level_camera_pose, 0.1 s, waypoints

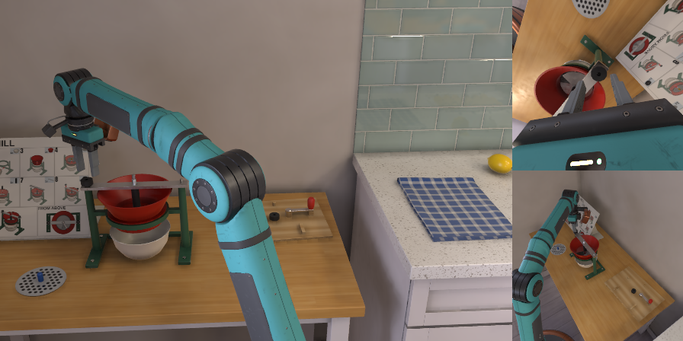R -447 640 1328, 0 100 0, -83 0 56, 46. Camera 902, 0 44 90, 100 0 0
R388660582500600500417500556046

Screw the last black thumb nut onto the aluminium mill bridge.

R412655589500600500404500528046
